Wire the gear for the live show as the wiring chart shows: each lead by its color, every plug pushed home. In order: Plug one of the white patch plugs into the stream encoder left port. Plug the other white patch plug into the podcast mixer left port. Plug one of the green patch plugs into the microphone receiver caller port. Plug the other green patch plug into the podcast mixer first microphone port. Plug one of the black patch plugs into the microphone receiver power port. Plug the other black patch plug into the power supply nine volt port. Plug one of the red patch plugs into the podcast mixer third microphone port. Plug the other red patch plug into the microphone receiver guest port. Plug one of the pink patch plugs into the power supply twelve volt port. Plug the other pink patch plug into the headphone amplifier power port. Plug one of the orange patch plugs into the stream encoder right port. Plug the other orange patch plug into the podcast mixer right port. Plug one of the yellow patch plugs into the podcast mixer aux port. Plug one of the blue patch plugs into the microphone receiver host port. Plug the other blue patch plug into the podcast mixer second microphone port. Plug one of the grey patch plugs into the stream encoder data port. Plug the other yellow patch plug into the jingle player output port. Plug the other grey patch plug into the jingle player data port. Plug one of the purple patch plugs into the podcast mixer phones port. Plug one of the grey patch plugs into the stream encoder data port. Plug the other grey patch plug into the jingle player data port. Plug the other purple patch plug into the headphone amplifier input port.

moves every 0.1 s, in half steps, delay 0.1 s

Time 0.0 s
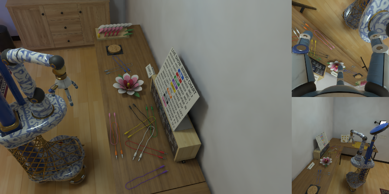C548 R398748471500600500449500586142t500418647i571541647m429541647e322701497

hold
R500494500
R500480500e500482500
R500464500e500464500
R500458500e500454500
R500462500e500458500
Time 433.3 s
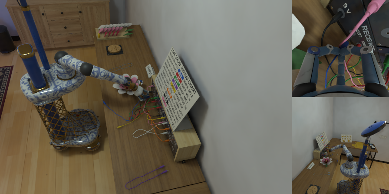C548 R523844558564577508548468418001t500491632i507503629m494507633e416753537

hold
hold
R501500502
R501498502499500503500
R502498504
R502498504
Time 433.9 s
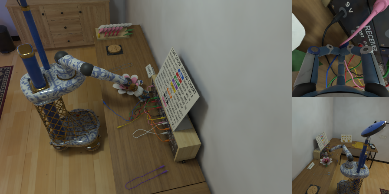C548 R523844559563577507548468418001t500491632i507503629m494507633e416753537

R503498503
R505498502
R507500501
R506502500
R506502500
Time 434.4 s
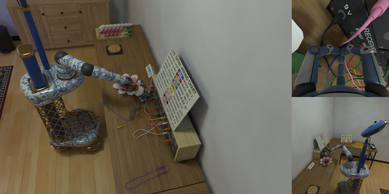C548 R524844559563577507548468418001t500491632i507503629m494507633e417754538

R507500501
R508500503
R508500503
hold
R503498501
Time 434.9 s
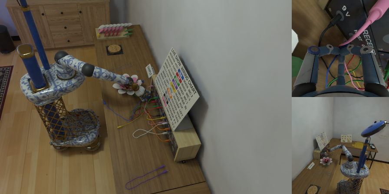C548 R526844559563577507548468418001t500491632i507503629m494507633e418756538

hold
hold
hold
R505500502
R510500502
R510500504
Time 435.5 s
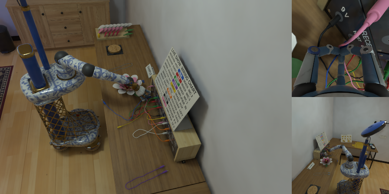C548 R527844560563577507548468418001t500491632i506503629m494507633e418756539

R512500502
R514500503t500509494i494497496m512490490
R515500505i493497495m513489489
R513500505t500511493i492496494m514489487
R515500505
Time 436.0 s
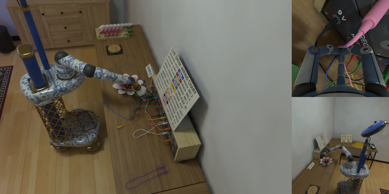C548 R529844560563578507548468418001t500491632i506503629m494507634e419758540

R515500505
R516500506
R518500506
R517502504
R515500505
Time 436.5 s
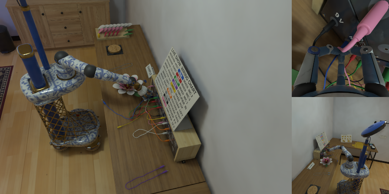C548 R531844561563578507548468418001t500491632i506503629m494507634e421760541

R513502505
R512502504
R512502504
R515502505
hold
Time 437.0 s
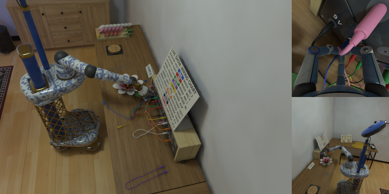C548 R532844561563578507548468418001t500491632i506503629m494507633e421761541

hold
R505500502t500510494m514489488
R498502501t500502500i500501503m504494497
R498502501t500480512i517510512m483507510
R497500499t500466514i533519517m468515512
R488496496t500463511i534520514m463518511
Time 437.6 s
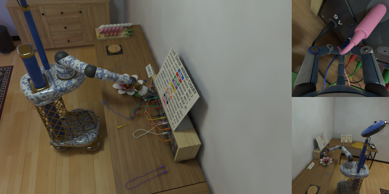C548 R532844561563577507548468418012t500483639i509505632m488508639e421760541

R476488495t500468503i534520510m467518505
R459464491t500475500i525515504m474516502
R448446489500500504500t500482498i518511501m479514500
R439430484499500509500t500492497i504502500m487510499
R437420485499498509500t500487502i492495500m508497500
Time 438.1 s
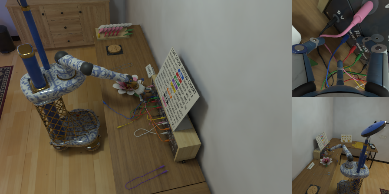C548 R522835558562578507548468418100t500444644i550529647m447530647e412747536

R442424485499498509500t500499504i480488498m524486498
R449434487499500509500t500512503i472484494m534480494
R461448490t500509500i502501500m497501500
R472464495500500506500t500509499i510506501m491505502
R486482497t500499500i507504502m494504502
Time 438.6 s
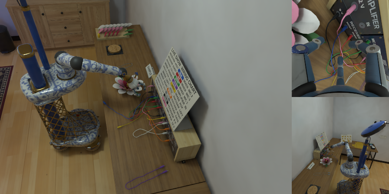C548 R509818555557582506550471419076t500448647i537521646m461522646e401735532

R495494498t500504500i505503500m497502500
hold
hold
hold
hold
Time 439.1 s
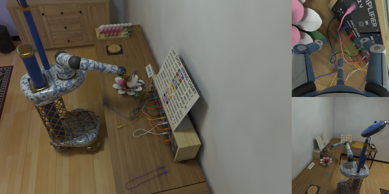C548 R508817555556582506551472419079t500452647i541524646m459524646e400735532

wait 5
B500498500
B498491500
B496482500
B495473500
B494466500
B492462500
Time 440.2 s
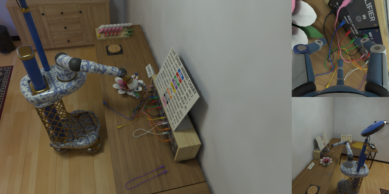C548 R511817547556582506551472419079t500452647i541524646m459524646e404735522

B491459500
B492460500
B493462500
B494467500
B495475500
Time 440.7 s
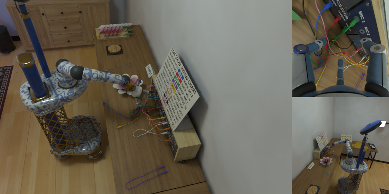C548 R518817527556582506551472419079t500452647i541524646m459524646e411735503

B497485500
hold
hold
hold
hold
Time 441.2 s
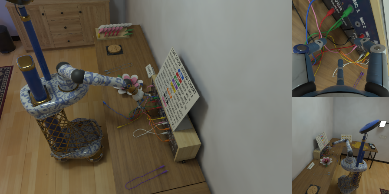C548 R520817522556582506551472419079t500452647i541524646m459524646e412735499

R490488498
R479476496
R468462492
R461454490
R457450490
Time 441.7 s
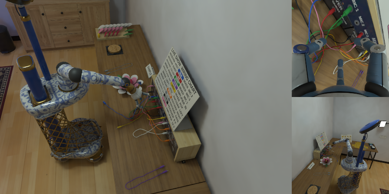C548 R515811521557582506551471419079t500452647i541524646m459524646e405729498

R459452491
R469464493
R479474496
R490488498
R497496499
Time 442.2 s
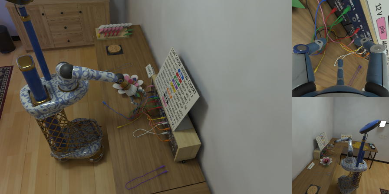C548 R507802519556582506551471419079t500452647i541524646m459524646e397723497

hold
hold
R499498498
R498490494497498499500
R493476488495498498500
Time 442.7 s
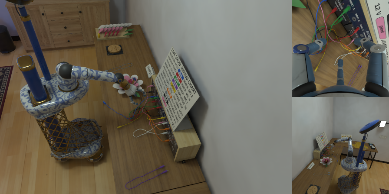C548 R506801519556582506551471419079t500452647i541524646m459524646e396723497

R484458478492496497500
R478440473488492496500e459472506
R470426465483490496500e449462513
R461416464479488496500e440454523
R451408466475484497500e433450531
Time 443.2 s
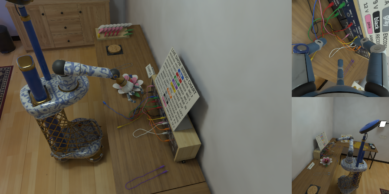C548 R500785511559581500555459427079t500452647i541524646m459524646e384715500

R442404470470482500500e428446541
R435406480467478503500e427444554
R429414491463474509500e432442570
R425424503461470514500e440442584
R426444516459468522500e453446594
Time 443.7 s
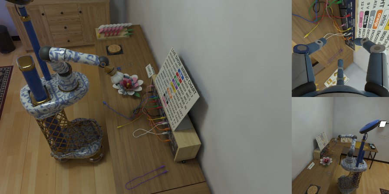C548 R482761506557581487570443457079t500452647i541524646m459524646e366700516

R428466526459464530500e469450606
R431488533460462539500e487456614
R440506534464460543500e507466610
R451516527470458547500e524474605
R460524523477456549500e541482593
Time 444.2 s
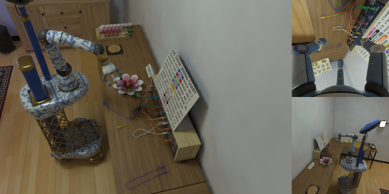C548 R465759513536589474593463503079t500452647i541524646m459524646e363690543

R468536522484456550500e556490581
R472552521492454553500
R475566519503454553500e581504548
R475576519513454551500e585510532
R475584517522458547500e586516509
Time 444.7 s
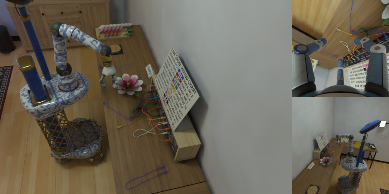C548 R456774518503598479590506543079t500452647i541524646m459524646e381690558

R474586520531456543500e585522495
R476582521539460536500e578524478
R475578523545464529500e570526466
R477570523546466522500e563528458
R480560524547470515500e552528454
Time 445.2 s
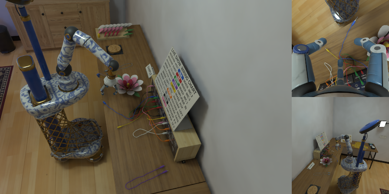C548 R449795525475597509565510575079t500452647i541524646m459524646e400696552

R483550522547476508500e544528449
R487540521545480503500e533526449
R489532520539484501500e526524452
R492524516534488499500e520520459
R495516513529490497500e512516467
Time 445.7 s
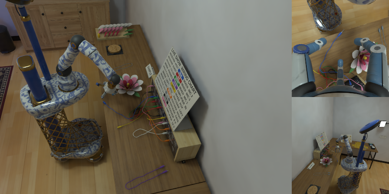C548 R445805531467586538551482584079t500452647i541524646m459524646e409703540

R498510510520494496500e507512475
R498506505512496497500
R499502503
R500500500502500499500
R500500500
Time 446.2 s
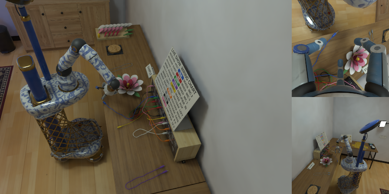C548 R445807533468583546547472583079t500452647i541524646m459524646e410704536

hold
hold
R500512500
R500528500
R500550500
R500570500
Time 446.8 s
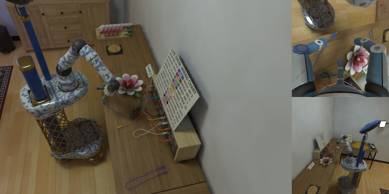C548 R445811533468583546547472583079t500452647i541524646m459524646e412707535

R497584503
R495590509500502500500
R489584515
R484574524
R484556524
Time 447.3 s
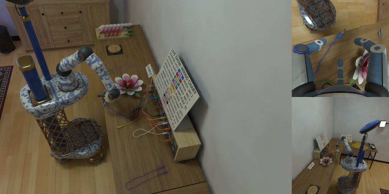C548 R443833535467582547548472583079t500452647i541524646m459524646e422716530

R487538521
R491518510
R497506503
hold
hold
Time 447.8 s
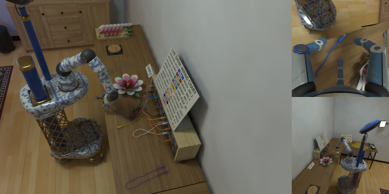C548 R441840539468582547548472583079t500452647i541524646m459524646e424718530

R495500513502496495500
R490500528507492491500
R484498546511488485500
R481500553514486481500
R480508552515488483500
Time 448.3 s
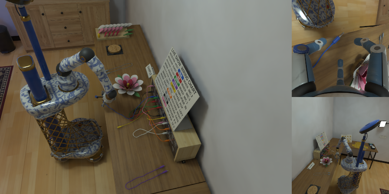C548 R438840547472582550538462584079t500452647i541524646m459524646e421716530

R487518540512490486500
R492528523
R499530509
R508522508
R518512512
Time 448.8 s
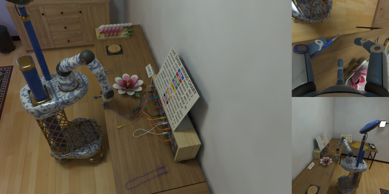C548 R437846554475581553532455584079t500452647i541524646m459524646e423719527

R522504517
R525498518
R522494517
R518488512
R511476495497500503500
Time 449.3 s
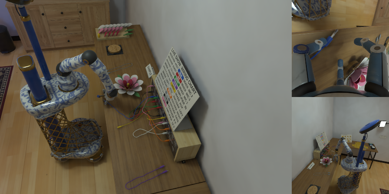C548 R443845558475581553532456584079t500452647i541524646m459524646e425720530

R506470478492500508500
R509480464487500514500
R514494455484500520500
R512502462485500517500
R508502473489500511500
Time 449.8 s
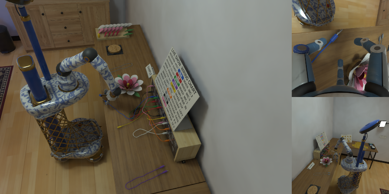C548 R445842549465583544537469588079t500452647i541524646m459524646e427720534

R503500486
hold
hold
R500500500
R500502500498498501500t500503500i498499500m502499500
R494506502499496503500t500508495i493496495m507496495
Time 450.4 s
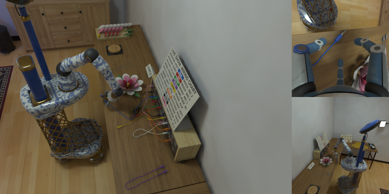C548 R445842547463583542537472589077t500454646i540523646m459524646e428721535

R490510506501492502500t500512491i490494491m510494491
R486514508500490500500t500512488i489494487m511494488
R488514507500490500500t500512491i490494491m510494491
R490510506500492500500i490494495m510494495
R489508505500492500500i491495499m509495498
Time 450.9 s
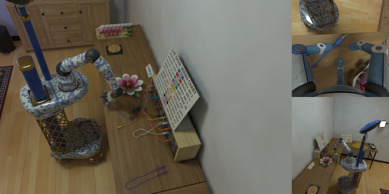C548 R443845548459582539531472591042t500471633i525514633m475515633e429722536

R489508505500492500500t500502499i495497499m505497499
R492508506500494500500t500503500i497498500m503498500
R493508505500496500500t500505500
R494510502500496500500t500500499i496498498m505497498
R496512502t500502500i499500500m501500500
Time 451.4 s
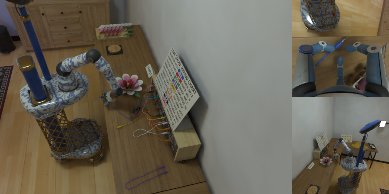C548 R440848549457582537525472593028t500475633i518510632m482510632e430723536

R498514501500498500500t500502498i497498498m503498498
R498514501t500507497i493496496m506496496
R500514500t500502501i501501501m498501501
R500514500t500500502m497502502
R500512500t500498502
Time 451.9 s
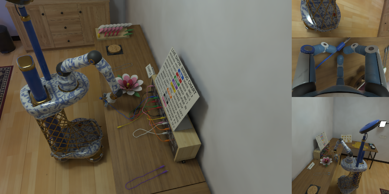C548 R440851550457582537525472593024t500479633i517510632m483510632e432726536

R500508500t500499500
hold
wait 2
R500502500
R500504500
R500508500
